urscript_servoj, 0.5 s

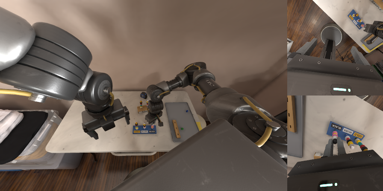R joints 76 40 -107 120 -72 -22 162, 386 -256 128, 0 0 -100, -12 99 0, 14. L joints 144 -7 -114 126 -35 27 -135, 317 -10 430, 0 0 -100, 0 -100 0, 110. Torso joints 826. Base. Camera 120 -38 781, 60 -32 -73, -47 -88 0
servoj([1.3246, 0.6913, -1.8746, 2.0902, -1.2518, -0.3909, 2.8192]) # right
rq_move(222) # right
servoj([2.5051, -0.1136, -1.9931, 2.1982, -0.6026, 0.4722, -2.3646]) # left
rq_move(0) # left
set_torso([0.826])
set_base([0.000, 0.000, 0.0000])

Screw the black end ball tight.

servoj([1.3241, 0.6911, -1.8756, 2.0915, -1.2512, -0.3919, 2.8036]) # right
rq_move(197) # right
set_base([0.000, 0.000, -0.0003])
